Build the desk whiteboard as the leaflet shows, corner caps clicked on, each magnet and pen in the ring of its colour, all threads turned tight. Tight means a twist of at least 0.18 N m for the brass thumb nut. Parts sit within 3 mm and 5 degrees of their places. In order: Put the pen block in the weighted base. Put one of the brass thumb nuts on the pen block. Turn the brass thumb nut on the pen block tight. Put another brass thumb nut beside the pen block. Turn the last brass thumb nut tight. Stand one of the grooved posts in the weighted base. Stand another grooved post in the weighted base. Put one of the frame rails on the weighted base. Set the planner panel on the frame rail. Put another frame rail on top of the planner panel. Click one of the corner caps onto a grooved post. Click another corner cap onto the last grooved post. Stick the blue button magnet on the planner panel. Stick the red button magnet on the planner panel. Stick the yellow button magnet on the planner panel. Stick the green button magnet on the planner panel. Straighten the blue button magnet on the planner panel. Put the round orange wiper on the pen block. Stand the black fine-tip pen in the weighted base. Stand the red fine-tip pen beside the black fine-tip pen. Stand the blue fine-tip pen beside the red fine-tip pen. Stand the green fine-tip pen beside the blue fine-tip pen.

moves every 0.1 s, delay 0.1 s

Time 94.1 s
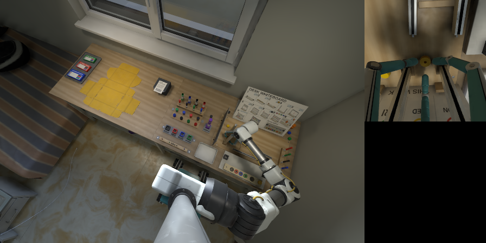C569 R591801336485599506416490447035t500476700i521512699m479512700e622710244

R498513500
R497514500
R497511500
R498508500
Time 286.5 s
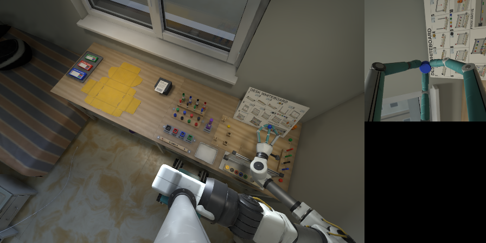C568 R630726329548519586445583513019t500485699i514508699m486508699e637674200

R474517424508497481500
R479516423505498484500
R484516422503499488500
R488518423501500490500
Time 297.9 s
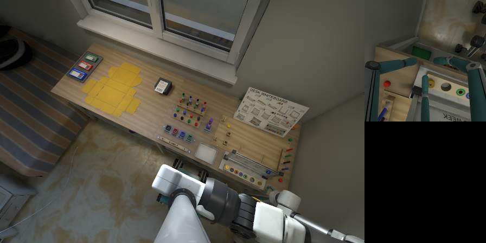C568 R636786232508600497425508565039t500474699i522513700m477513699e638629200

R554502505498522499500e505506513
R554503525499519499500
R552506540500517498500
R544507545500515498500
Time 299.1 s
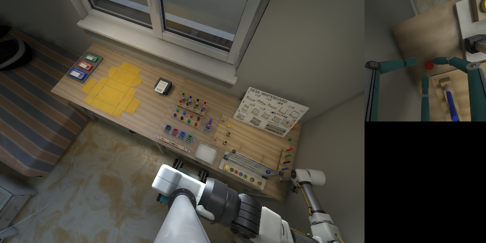C568 R676796258504600491482510598039t500474699i522513700m477513699e630684194

R500514504
R499509500
R499505499500501499500
R499503499
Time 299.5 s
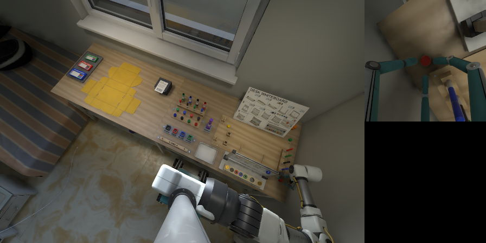C568 R677800260504600491490509599039t500474699i522513700m477513699e629689195

hold
hold
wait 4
R498497499
hold
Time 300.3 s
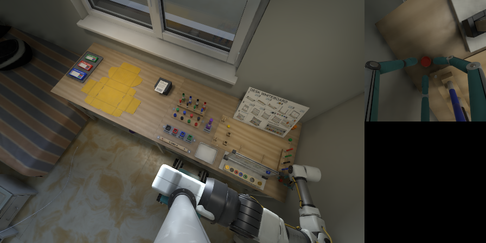C568 R678802260505599491491509599039t500474699i522513700m477513699e629690195

hold
hold
R499506499
R499513499
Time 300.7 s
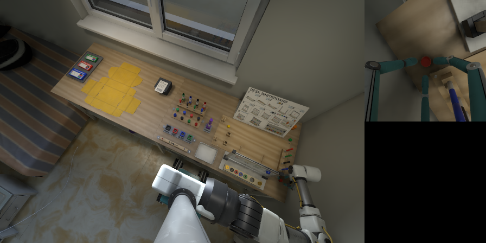C568 R677801260505599491491509599039t500474699i522513700m477513699e629689195

R499518499
R499516499
R499512498
R499507498
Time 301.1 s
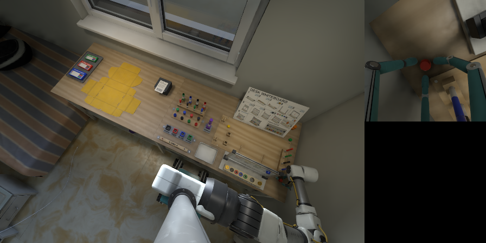C568 R678808259505599491491510599039t500474699i522513700m477513699e627694197

R499503499
hold
hold
Rt500503500i497499500m502499500
R499499500t500505500i495497500m504498500
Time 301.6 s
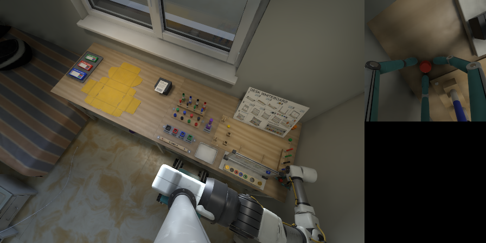C568 R678809259505599491491509599039t500474699i522513700m477513699e627695197

Rt500505500m504498500
R499499500t500505500i495497500m504498500
Rt500505500i495498500m504498500
Rt500505500i495498500m504497500
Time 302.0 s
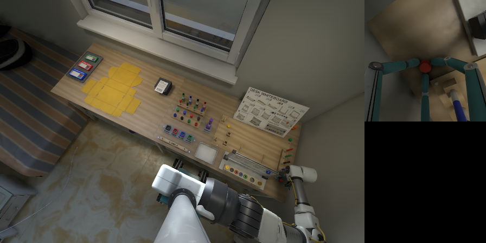C568 R678809259505599491491509599027t500481699i517509700m482511699e627695198

Rt500505500i495498500m504497500
R499497499t500499500i499500500m500499500
R499489499500499500500t500506498i492495497m508496497
R498479499500497500500t500512495i484490493m516491494
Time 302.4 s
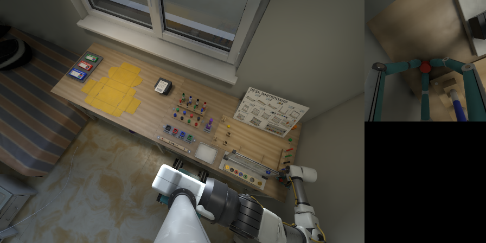C568 R678809259505599491491509599023t500483700i515509700m484509700e627695197

R494471495500488501500t500518493i479487490m521489491
R488469489499479502500
R483469483500474502500t500515495
R479469479500475501500i479487491m520488492e519423487
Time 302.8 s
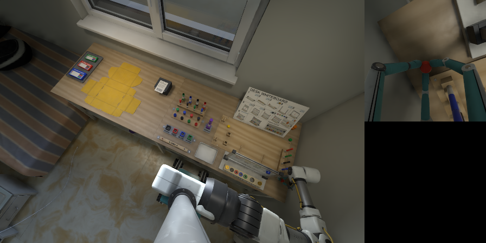C568 R676800257505599491476510596019t500486698i514509699m486509699e631682192

R476471479502479500500
R474474480502482500500e526391530
R472477481503483499500e519397542
R471477480504483499500
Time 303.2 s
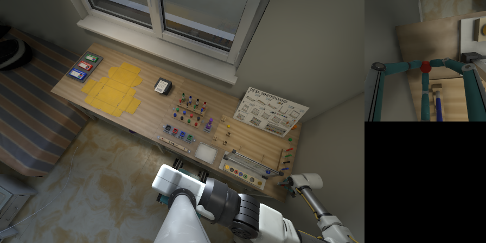C568 R670792252507600494454508589019t500485698i514508699m486509699e637655195

R471476479506483498500
R470477478507483497500
R471481480508483496500
R471485482508483495500
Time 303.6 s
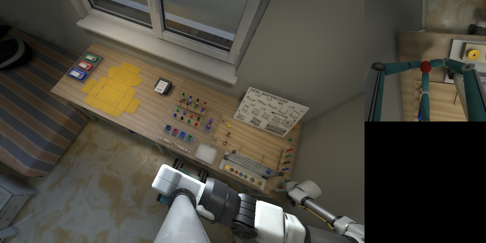C568 R660783245512599503436505576019t500485698i514508699m486509699e637628200

R472488486509483494500
R473489489509483493500
R473491491510482492500
R472492493510481491500
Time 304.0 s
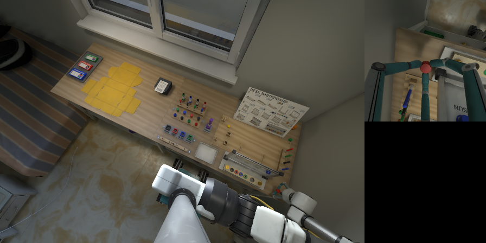C568 R653779242517597515424504565019t500485698i514508699m486509699e633626191

R470493495511480489500
R468493498511479487500e480514462
R464495502512477484500e483517467
R459496506513475481500
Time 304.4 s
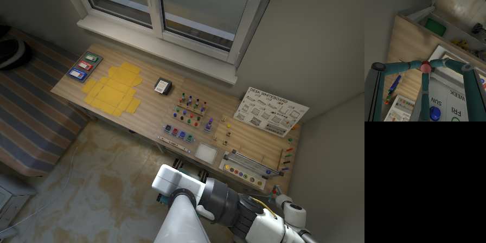C568 R644776241524592531412508546019t500485698i514508699m486509699e626629178

R454497512515473477500t500514496i479486491m521489492e502527495
R449496518516472473500e519537520
R445496524517472470500e531551539
R443496529517474468500e532570548
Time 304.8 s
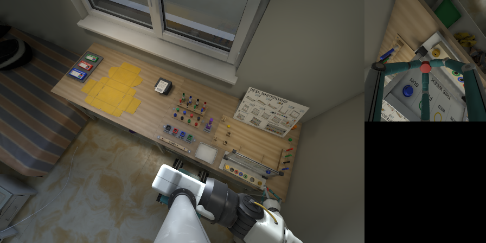C568 R631775246534578553406527521019t500485699i514508699m486509699e627637176

R442497532516476465500e522588547
R441497534515479461500e508601544
R441498536514482458500
R442499539514485456500e480603533
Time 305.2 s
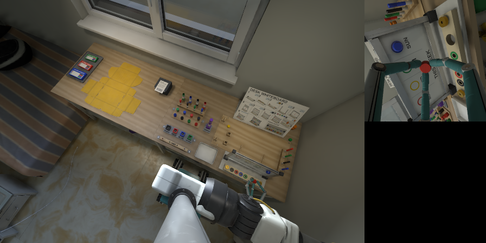C568 R612772258540550577420560502019t500485699i514508699m486509699e635665191

R445499541512487454500e471593529
R449500541510490452500e464581521
R459500537507493454500e466562516
R471501532503496458500t500515495i478488491m520489492e471545508
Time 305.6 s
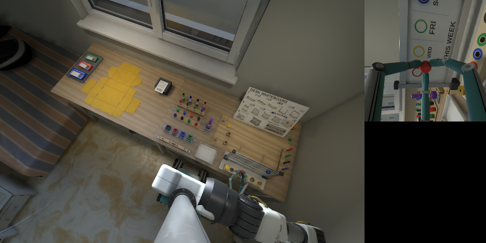C568 R592770274543511590469595503019t500485699i514508699m486509699e623704203

R485500527501498469500e482525505
R497500523499499480500e493511505
R503499518499499490500
R504500513
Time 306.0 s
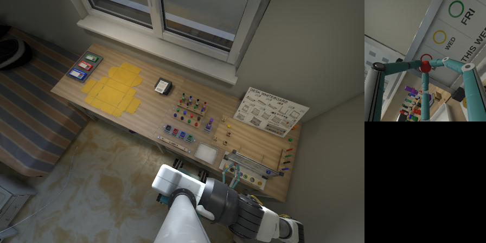C568 R587769283542495591503600504019t500485699i514508699m486509699e619711205

R503500508
R501500505
R501499503
hold
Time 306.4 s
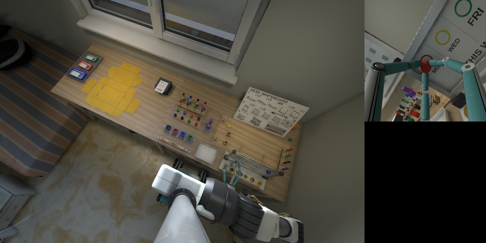C568 R588769286541494591505600504019t500485699i514508699m486509699e620710206

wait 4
R499499501
hold
R499500501
hold
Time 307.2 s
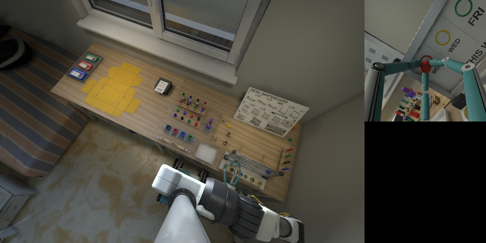C568 R589769286541494591505600504019t500485699i514508699m486509699e620710206

hold
hold
R498498498499502500500
R496497497497504501500
R496497498
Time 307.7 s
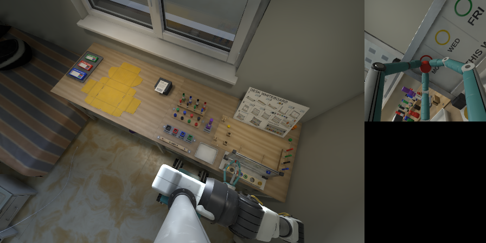C568 R589769286541495591505600504019t500485699i514508699m486509699e620710206

R499498502
R507499516
R514499528
R512499525
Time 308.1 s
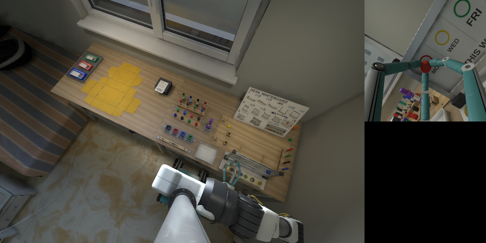C568 R590769288544497590504600501019t500485699i514508699m486509699e620710207

R505499512
R498499499
R497499497
R497499497
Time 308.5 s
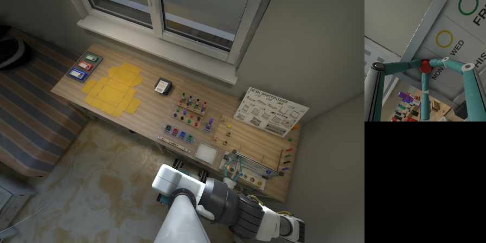C568 R592769292544497590504600501019t500485699i514508699m486509699e621710207

R497499496
hold
hold
hold
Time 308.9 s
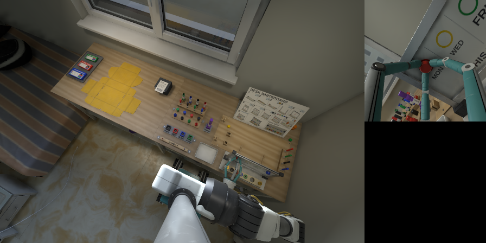C568 R591769291544497590504600501019t500485699i514508699m486509699e621710207

hold
R500499502
R501499504
hold
hold
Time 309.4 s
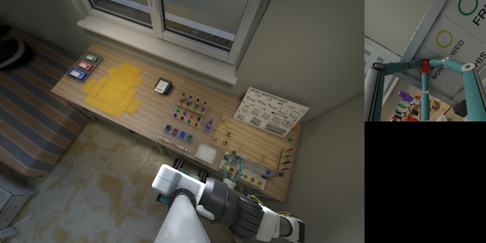C568 R592769292544497590504600501019t500485699i514508699m486509699e621710207

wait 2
Rt500507498i489494496m510494497
Rt500499500i500500501m500500501
Ri501500500m499500500
Rt500499500i501501500m499501500
Rt500498500i501501499m499501499
Rt500498500i502501500m498501500
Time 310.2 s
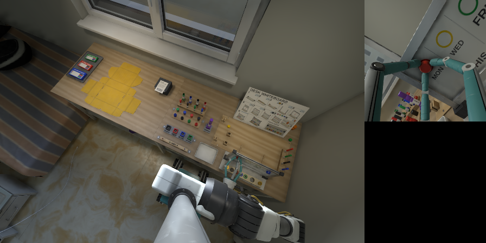C568 R592769292544497590504600501024t500482699i516509700m484510699e621710207

Rt500493500i506504500m494503500
Rm495503500
Ri505503500
Ri503502500
hold
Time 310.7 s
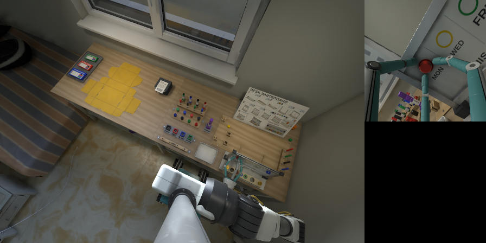C568 R592769292544497590504600501037t500475699i522512699m479513699e621710207

hold
R496499495t500499500
R492499487
R487499481497500502500
R484498481491500506500i499499500e505490491
